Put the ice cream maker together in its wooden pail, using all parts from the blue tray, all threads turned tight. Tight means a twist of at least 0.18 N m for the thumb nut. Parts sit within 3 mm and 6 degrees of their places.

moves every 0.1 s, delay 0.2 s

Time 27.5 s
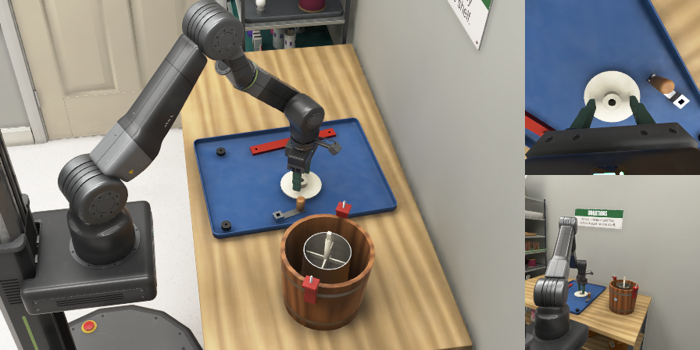C545 R527845588500600499462500408062e473713569

R500504499
R499503499
R499502499
hold
hold
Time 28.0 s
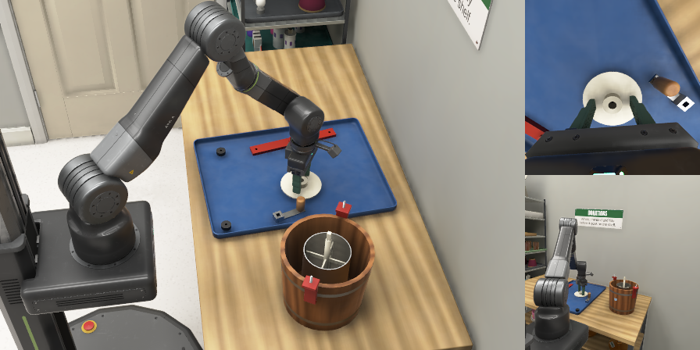C545 R527847588500600500462500408062e475714570

R499499499500500500460
R499499499500500500460
R499499499500500500460
hold
R500499499501500500460
R500499499501500500467
hold
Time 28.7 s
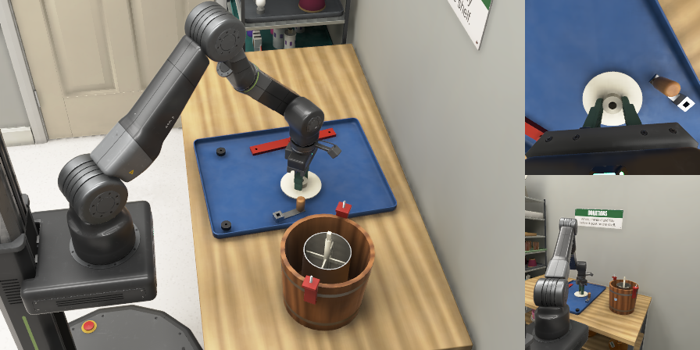C545 R527848588500600500462500408033e475714570

hold
hold
R499499499500500500500
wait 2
R499494499
R499487499
R499477499
R499470499
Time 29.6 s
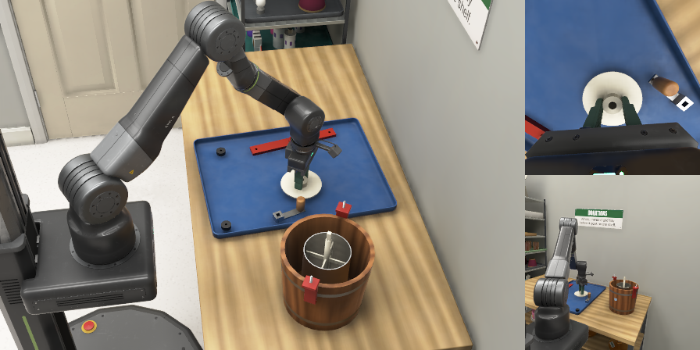C545 R527846588500600500462500408033e474714570

R499470498
R500474495
R502475487
R502472477
R503467465
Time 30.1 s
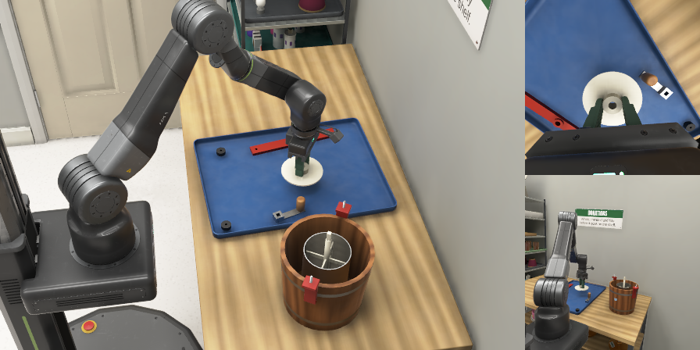C545 R527832586500600500462500408033e469706565

R503462457
R504460452
R504458451
R504458450
R504459451
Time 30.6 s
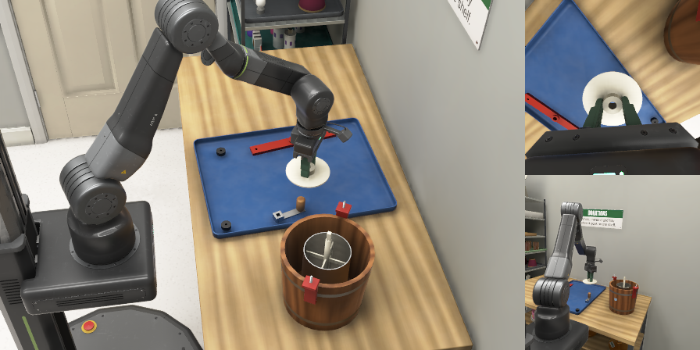C545 R530813566500600500462500408033e462695550

R504461453
R504464456
R504470459
R504476461
R504482455
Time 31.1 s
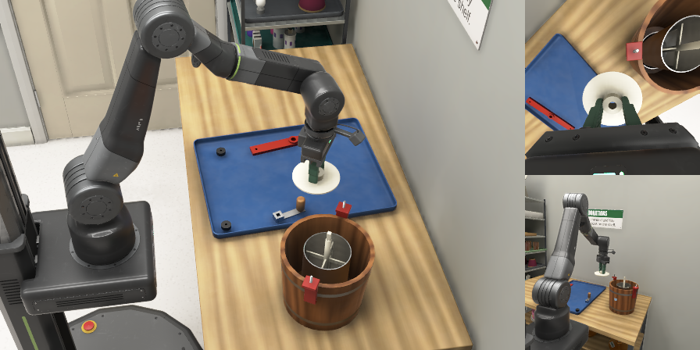C545 R532793541500600500462500408033e453687535

R504487446
R505492441
R505494442
R504497450
R503499460
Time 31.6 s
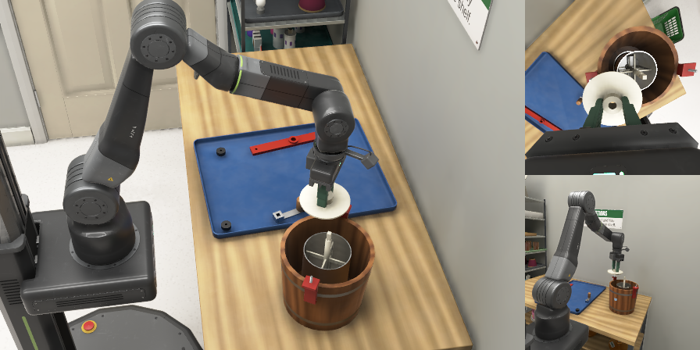C545 R535785513500600501462500408033e452685525

R502502474
R500504486
R499503495
hold
hold
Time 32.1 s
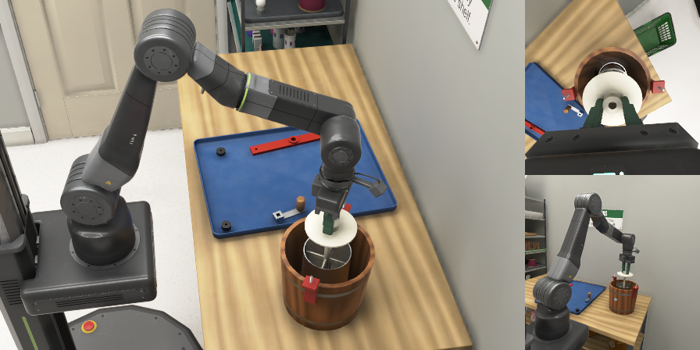C545 R536787497500600500462500407033e456687518

hold
hold
R499499502
hold
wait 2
R498503501
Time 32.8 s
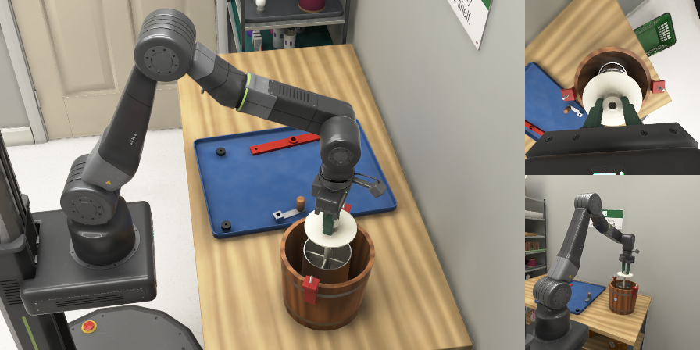C545 R536787498500600500462500408033e456687518

R498507501
R498509500
R499509500
R499509500
R499509500
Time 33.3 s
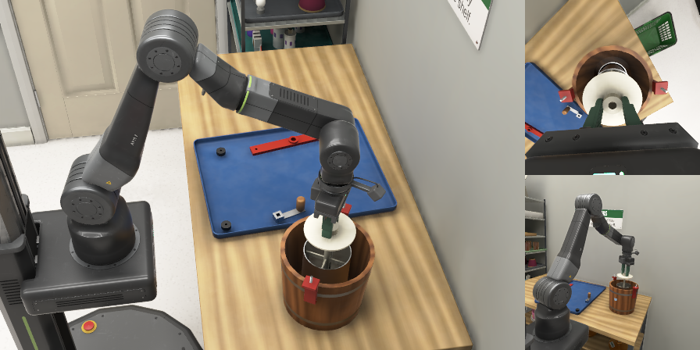C545 R536791498500600500462500408033e457688518

R498510500
R498511500
R499514501
R499517501
R499518500
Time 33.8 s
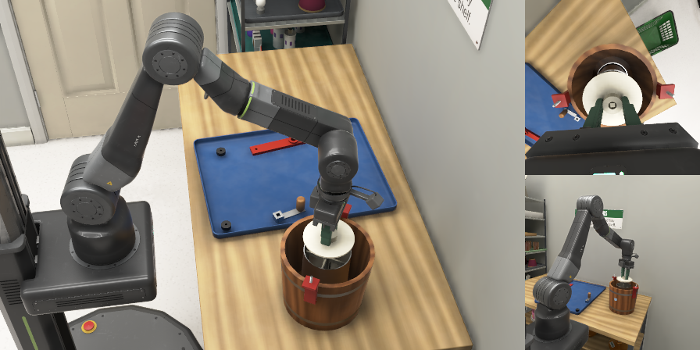C545 R536797498500600500462500408033e460689518

R499516500
R499513500
R499509500
R499507500
R499507501
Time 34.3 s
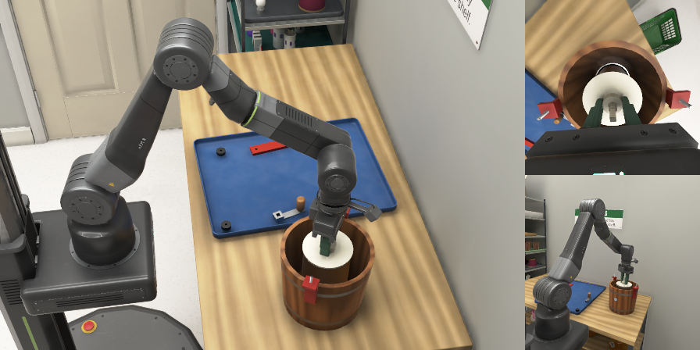C545 R536805498500600500462500408033e464692518

hold
hold
hold
R499499500500500500500
hold
hold
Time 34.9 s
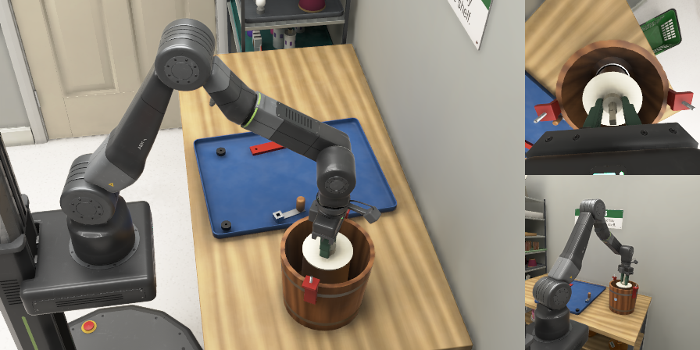C545 R536806498500600500462500408033e465692518

hold
R500500500500500500518
hold
hold
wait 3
R498497501
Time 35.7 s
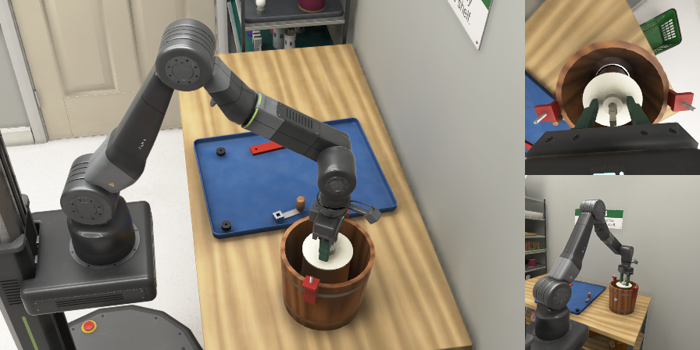C545 R537806498500600500462500408051e465692518

R498495501
R498489501
R498477500
R498466501500499500500
R498461504
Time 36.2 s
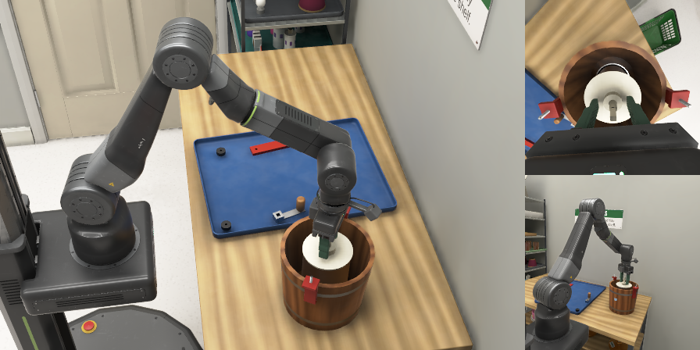C545 R536801498500600500462500408051e462690518

R498466509500499500500
R498479516500498500500
R497492524500496500500
R496502534500494500500
R495508544500493500500
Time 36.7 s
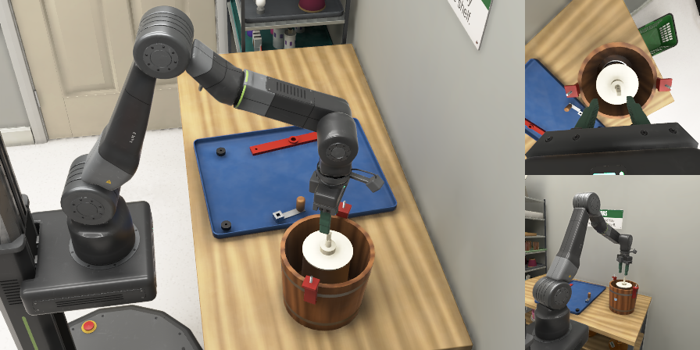C545 R536787504500600500466500406051e455686521

R494514552500492500500
R493518557501492500503
R493521558501491500500
R493522558500491500500
R493524558500491500500
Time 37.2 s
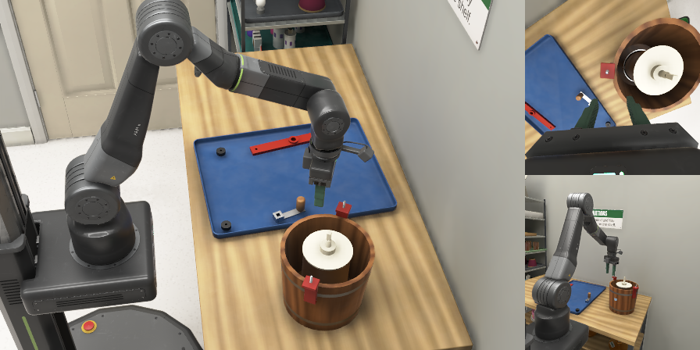C545 R533794529500600500478500402051e454686529

R494525557501491500500
R493526556501491500500
R493525556501491500500
R493525557501491500500
R494525557500492500500
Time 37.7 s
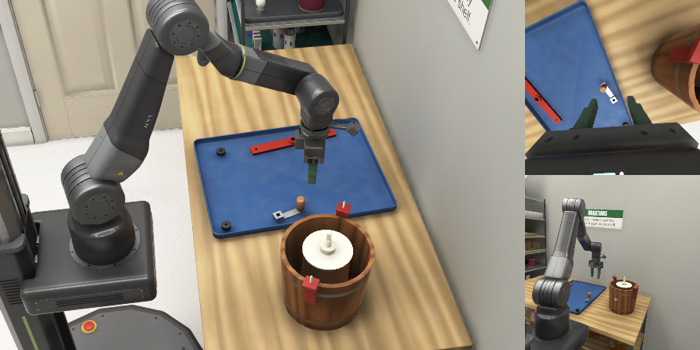C545 R530808560500600499495499400054e459691543

R494525557500492500500
R494526556501491500503
R494526556501491500500
R494525556501491499500
R493525556501491499500
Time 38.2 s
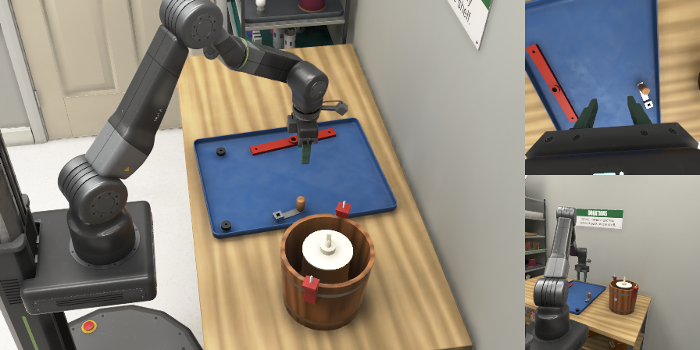C545 R527822591500600499511499401054e464701562

R493524555501491500500
R494524553501492500500
R495523548501493500500
R496521538500494500500
R497518527500495500500
